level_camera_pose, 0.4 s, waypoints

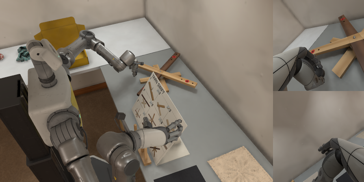R 52 669 545, 26 43 87, 96 0 -29, 104, tips 9 -10 133, 25 112 135, 7 113 135, -11 113 131. L -74 1041 1284, -1 100 0, -13 0 -99, 23, tips 15 -31 134, 26 -70 135, 7 -71 135, -10 -45 62. Base. Camera 1125, -4 69 73, 100 6 0
R513667386526543587596500471104t500500500i500500500m500500500r500500500 L482760571499600500487500401023t500500500i500500500m500500500r500500500 B500500500

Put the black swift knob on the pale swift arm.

L505756574500600500485500401008t501475491i498513496m499513494r499498499
